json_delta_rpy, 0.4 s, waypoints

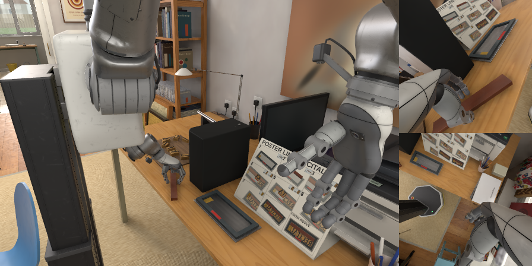R 278 -503 527, -79 1 -61, 61 0 -79, 104, tips 9 -10 133, 25 112 135, 7 113 135, -11 113 131. L 301 304 27, 0 0 -100, -97 26 0, 38, tips 14 -24 134, 25 -78 136, 7 -78 135, -11 -43 71. Base. Camera 30 -735 750, 34 85 -40, 93 -37 0

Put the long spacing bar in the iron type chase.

{"right": {"position": {"x": -0.2, "y": 0.1, "z": 0.0}, "rotation": {"roll": 0.1, "pitch": 0.0, "yaw": 0.0}, "thumb": {"thumb_x": 0.0, "thumb_y": 0.1, "thumb_z": 0.0}, "index": {"index_x": 0.0, "index_y": -0.1, "index_z": 0.0}, "middle": {"middle_x": 0.0, "middle_y": -0.1, "middle_z": 0.0}, "ring": {"ring_x": 0.0, "ring_y": -0.1, "ring_z": 0.0}}, "left": {"position": {"x": -0.6, "y": 0.0, "z": -8.1}, "grip": 0.35, "thumb": {"thumb_x": 0.7, "thumb_y": -2.4, "thumb_z": 0.0}, "index": {"index_x": 0.0, "index_y": 2.0, "index_z": 0.0}, "middle": {"middle_x": 0.0, "middle_y": 1.5, "middle_z": 0.0}, "ring": {"ring_x": 0.0, "ring_y": 0.0, "ring_z": 0.1}}, "base": {"forward": 0.1, "left": 0.0, "turn_left": 0.0}}
